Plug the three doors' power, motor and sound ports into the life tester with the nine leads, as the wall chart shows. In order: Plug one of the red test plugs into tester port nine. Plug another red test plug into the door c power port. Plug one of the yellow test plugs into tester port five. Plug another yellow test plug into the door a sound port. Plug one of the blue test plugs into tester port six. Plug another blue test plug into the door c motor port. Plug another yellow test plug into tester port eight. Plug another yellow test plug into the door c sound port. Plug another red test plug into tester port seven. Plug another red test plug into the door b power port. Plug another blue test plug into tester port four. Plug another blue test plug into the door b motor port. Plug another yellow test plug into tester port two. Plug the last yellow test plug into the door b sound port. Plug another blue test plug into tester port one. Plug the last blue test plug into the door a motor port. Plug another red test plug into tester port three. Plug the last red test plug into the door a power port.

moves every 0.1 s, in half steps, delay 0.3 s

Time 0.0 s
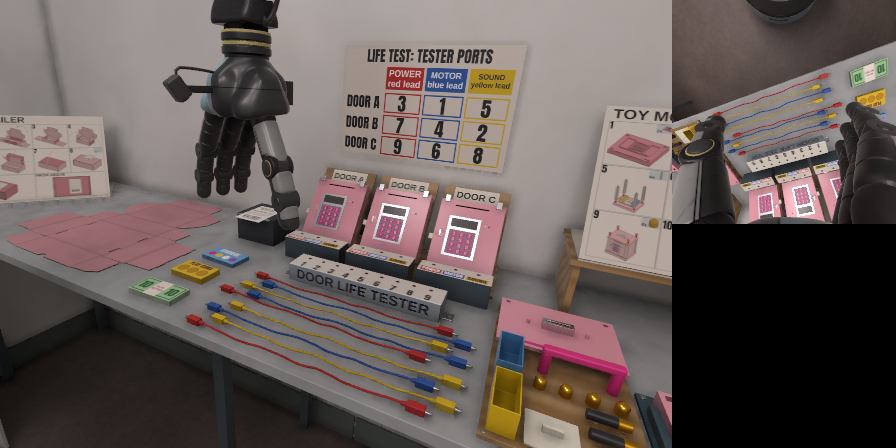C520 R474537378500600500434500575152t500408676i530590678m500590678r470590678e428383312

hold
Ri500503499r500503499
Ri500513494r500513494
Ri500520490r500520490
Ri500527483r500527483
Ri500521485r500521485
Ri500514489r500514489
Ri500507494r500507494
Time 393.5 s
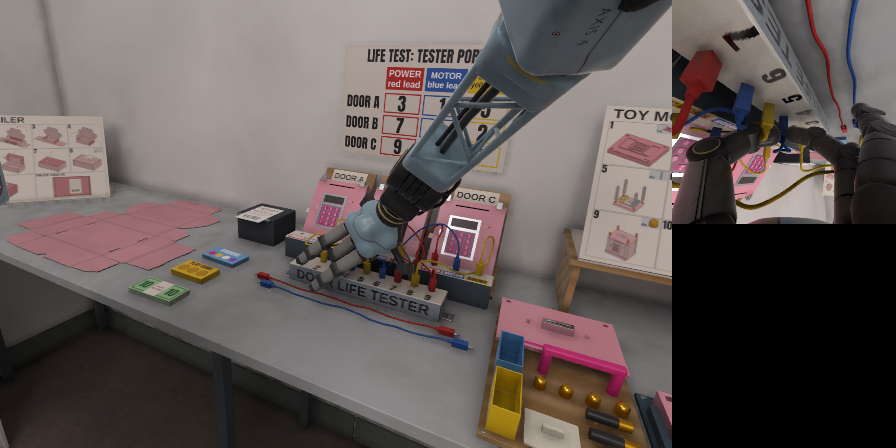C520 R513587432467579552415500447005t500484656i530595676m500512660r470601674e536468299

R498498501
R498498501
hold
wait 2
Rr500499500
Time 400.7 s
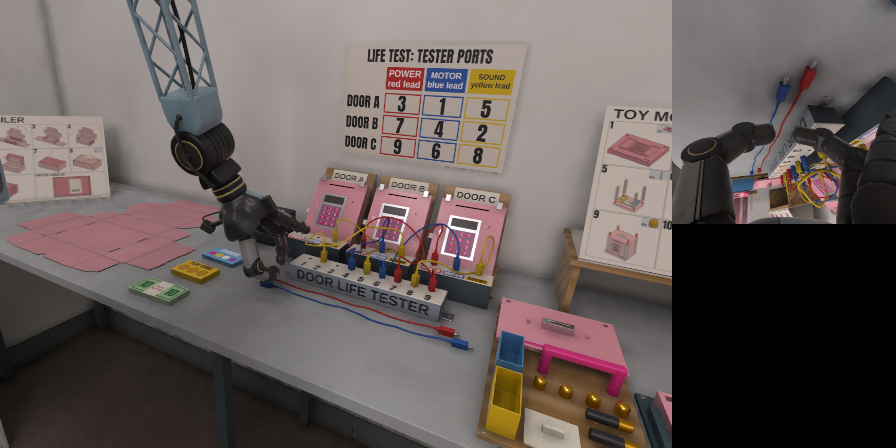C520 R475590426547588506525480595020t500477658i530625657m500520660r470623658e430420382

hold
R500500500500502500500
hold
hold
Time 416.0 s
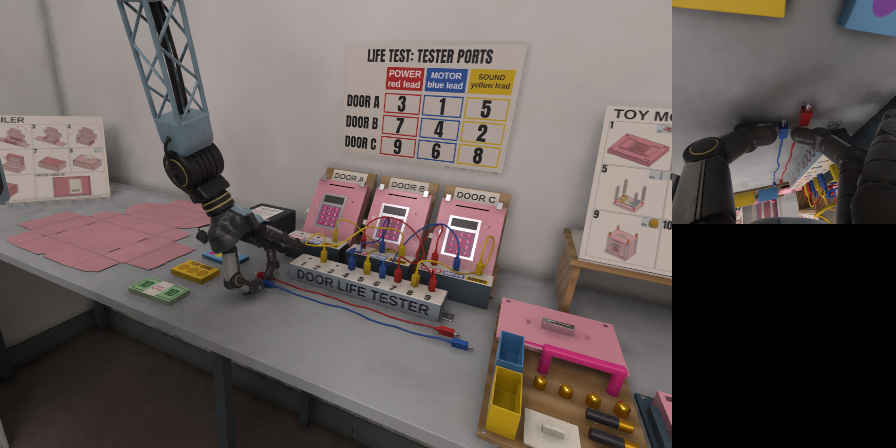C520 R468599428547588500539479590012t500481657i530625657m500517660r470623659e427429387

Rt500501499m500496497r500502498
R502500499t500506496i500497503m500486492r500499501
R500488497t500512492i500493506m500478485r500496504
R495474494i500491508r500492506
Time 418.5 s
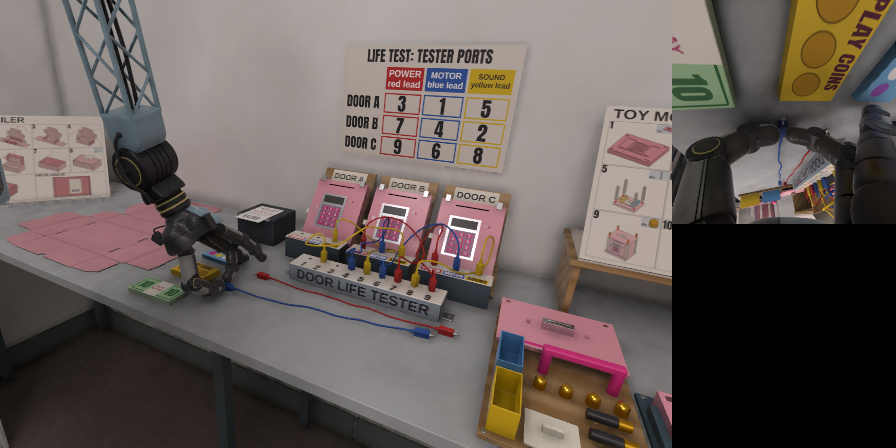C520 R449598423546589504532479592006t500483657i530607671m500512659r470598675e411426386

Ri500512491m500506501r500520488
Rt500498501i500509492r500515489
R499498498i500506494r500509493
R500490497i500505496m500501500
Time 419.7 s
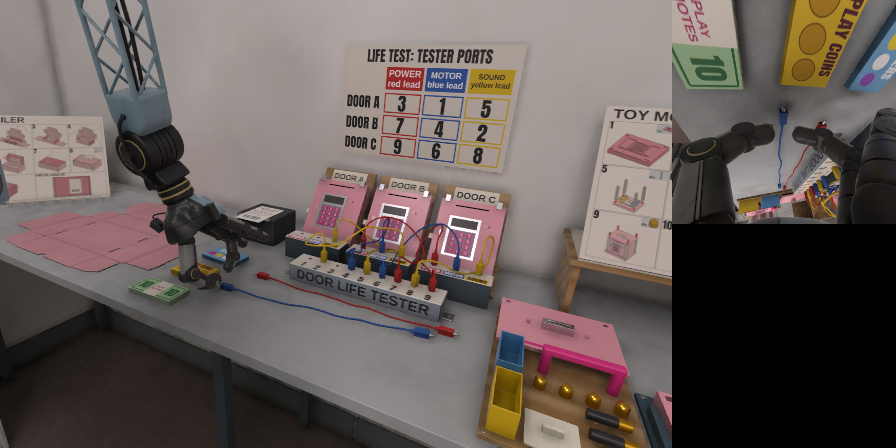C520 R449592422534593508532480592021t500477658i530622660m500521660r470624657e422416380

R508500497507496525500i500504496
R506500498504496522500i500501499
R506500498506496521500
R509500498506498521500i500503497
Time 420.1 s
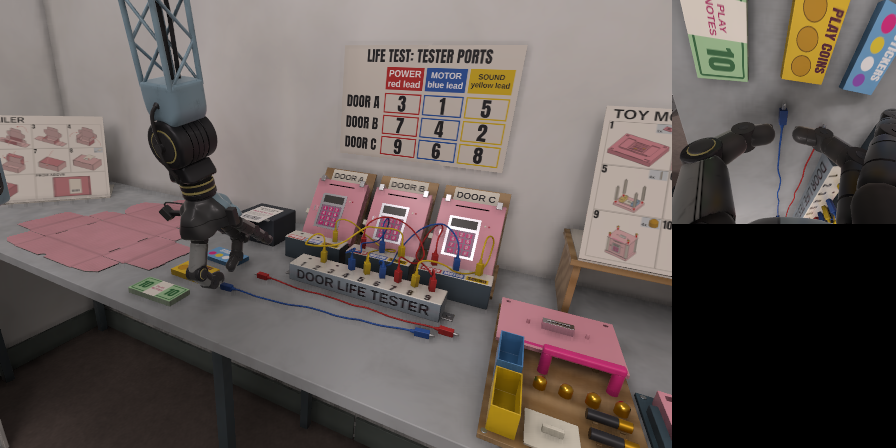C520 R450592422512598515532481593021t500477658i530624657m500521660r470624657e440413375

R503500498505498519500
R506500498505496519500
R506500498506496518500
R504502499506498518500
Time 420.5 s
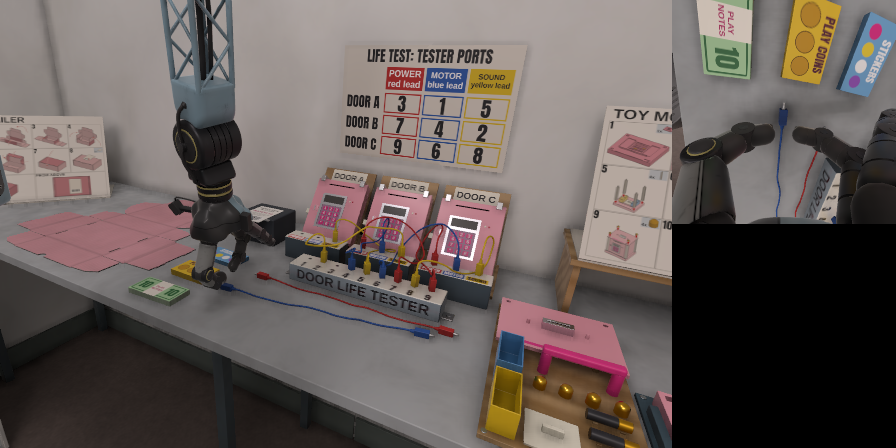C520 R451592421498598519532483593021t500477658i530623659m500521660r470624657e463415367

R503502498505498516500
R506500498503496518500
R506500498505496519500
R506500498506498521500
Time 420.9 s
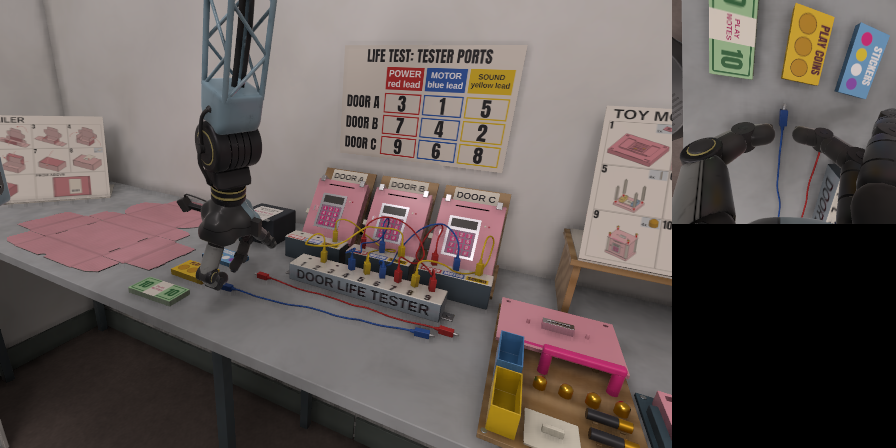C520 R451592421486596522532483593021t500477658i530622659m500521660r470624657e485421357

R505502496506498521500
R504502499506496521500e598584421
R507500500507496522500
R506500498507496522500
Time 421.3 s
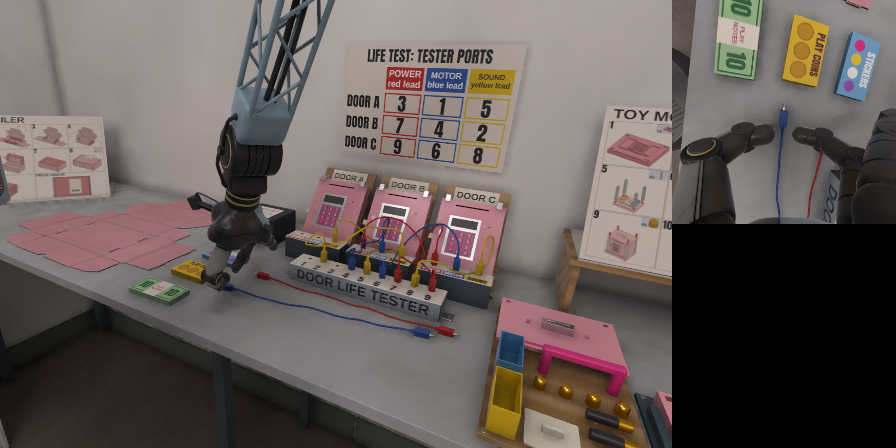C520 R452592421473593525532484593021t500477658i530622659m500521660r470624657e508435342

R505502496507496525500e578610411
R506502498508498527500e564612416
R507502500508498527500
R506502498508496527500e546626412
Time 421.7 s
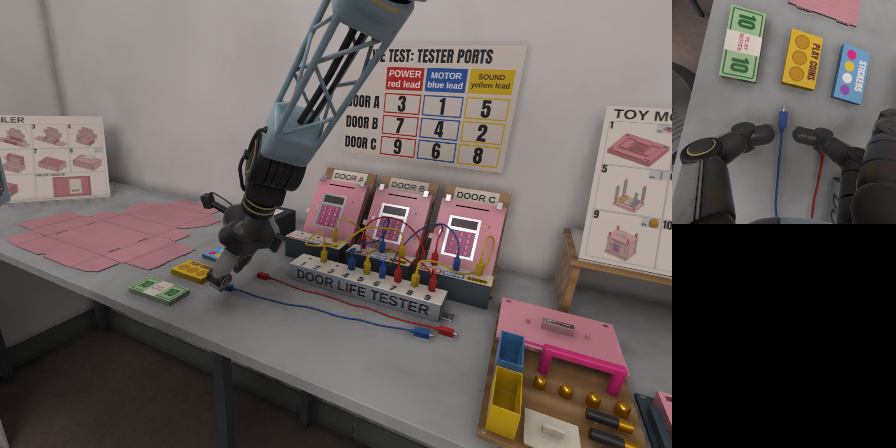C520 R453591421459587528532485594021t500477658i530622659m500521660r470624657e525455324

R504502499507496525500
R503502500505498519500
R502500499504498512500e509566463
Re505548474
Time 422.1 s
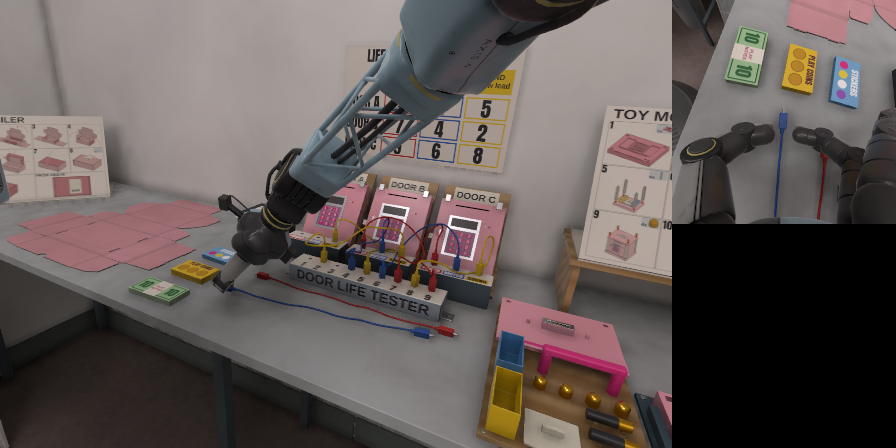C520 R454592420443576531532486594021t500477658i530622659m500521660r470624657e535480308

hold
hold
hold
hold
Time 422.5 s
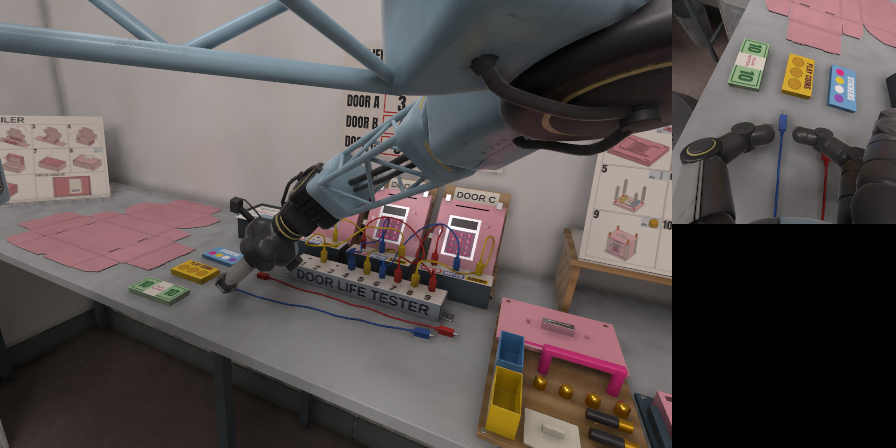C520 R454591420437571532532486594021t500477658i530622659m500521660r470624657e536489302

R492510503500502500500e499524498
R486522508500504500500e498544497
R483530510500506500500e496552495
R483530510500506500500e494548499
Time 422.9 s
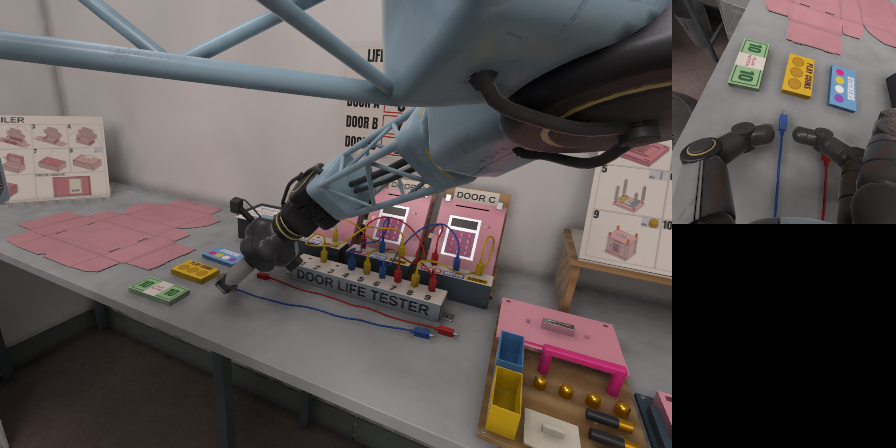C520 R454592421437571532532486594021t500477658i530622659m500521660r470624657e536491302

R489524506e496532501
R497516502
hold
R500504500
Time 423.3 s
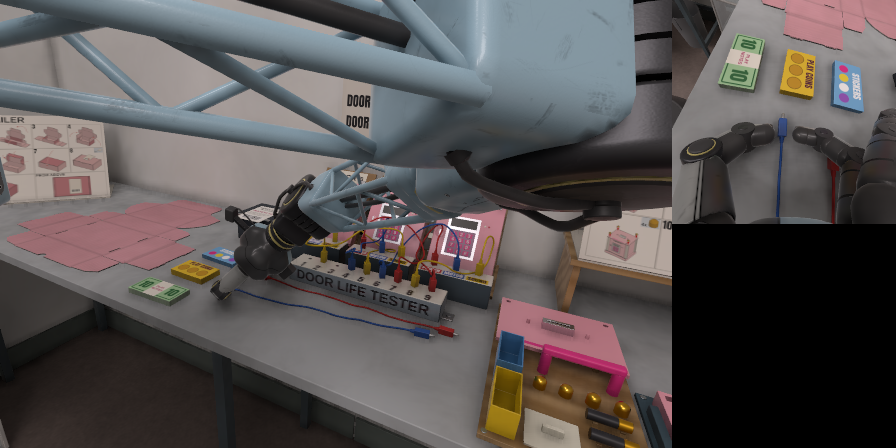C520 R450598423438571534536487593021t500477658i530622659m500521660r470624657e535501302

hold
hold
R500504500503500500500t500503500i500502498m500496500
Rt500504500m500495500
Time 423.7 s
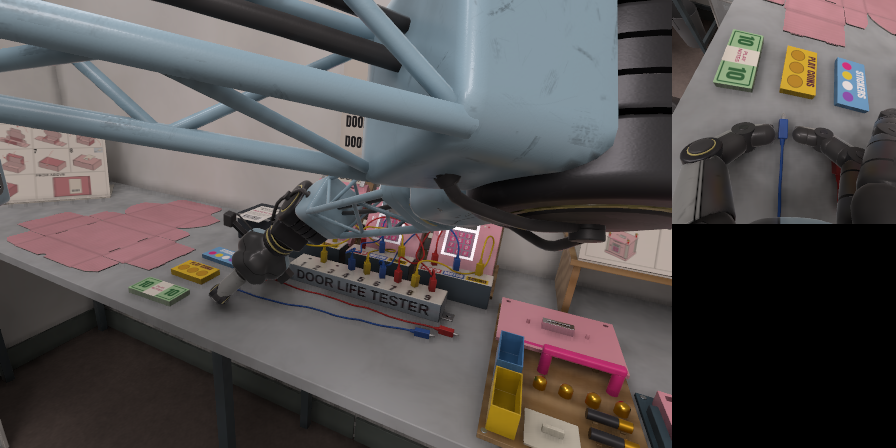C520 R450599423438571534536487592020t500477658i530622659m500521660r470624657e535502302

R500502500501500502500m500495500
Rt500503501i500503497m500495500
Rt500503501m500495500
R500502500t500503501m500495500
Rt500501499m500496498
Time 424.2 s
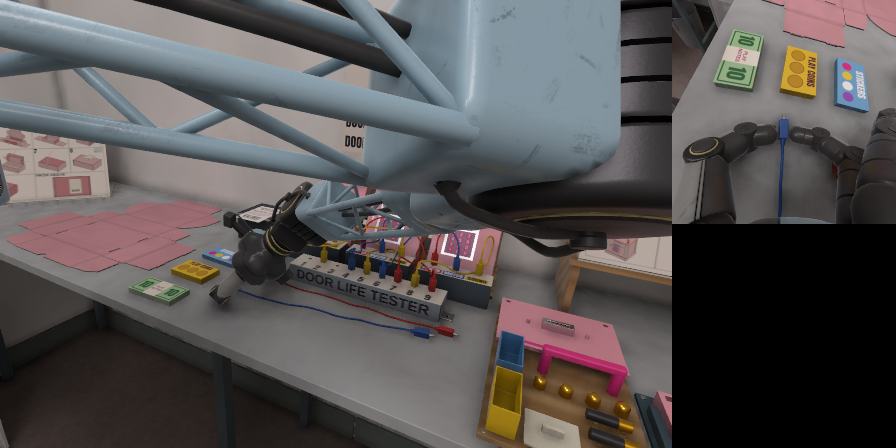C520 R450599423437570534536487592012t500481657i530621660m500516660r470624657e535503301

R500500500t500506496i500501499m500487492r500497503
R499488498t500512492i500497502m500479485r500493506
R499474496i500493505r500491507
R499466496t500510495i500492506m500484491r500490508
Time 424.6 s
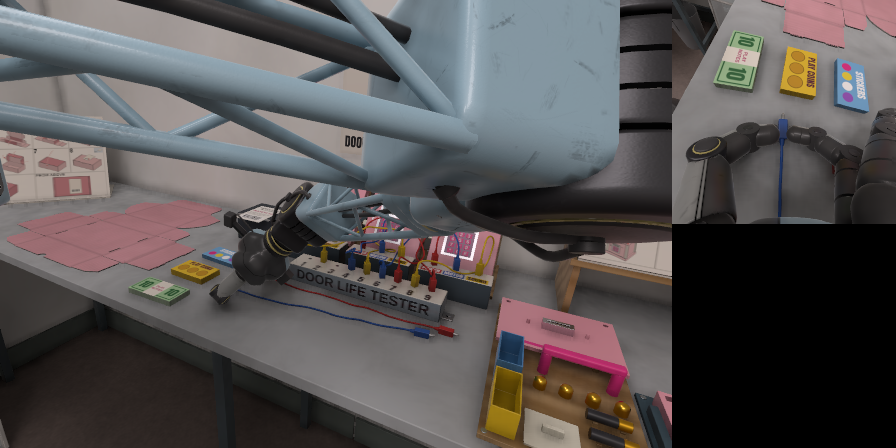C520 R450599423437570534536487592007t500482657i530620661m500512660r470624658e535503301

R499466496t500507497i500494504m500489495r500491506
R500478497
hold
Rr500495503
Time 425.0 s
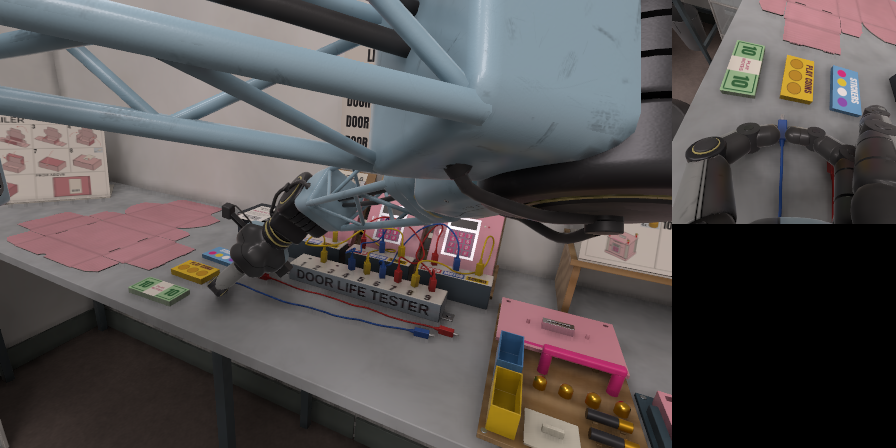C520 R450593422437570535536486592005t500483657i530607671m500512659r470610669e536499300

Rr500494504
R498500497
R490498487499498498500
R481496472498496494500r500500499
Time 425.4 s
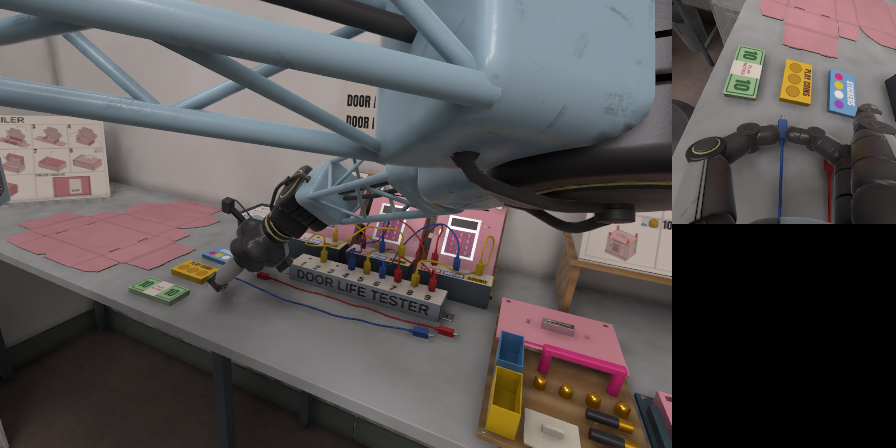C520 R450592422437570535536487592005t500483657i530603674m500512660r470604672e536498299

R464492449497492490500e502434513
R451490429495490486500r500500499
R444488417492488483500r500496502
R441486412491486482500t500508496m500487493r500494503
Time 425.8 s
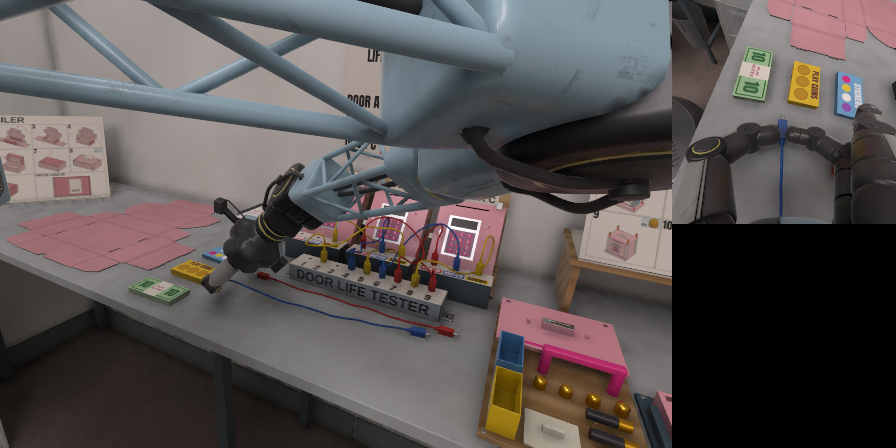C520 R446591416439573532533486594005t500483657i530603674m500512660r470601673e536491300

R440486410493486480500t500510495m500484491r500494503e478392547
R440486410493484478500t500511493m500482489e466388561
R441484409492482476500t500513493m500480488e454386572
R442484414492480473500t500514492m500478486e448400574
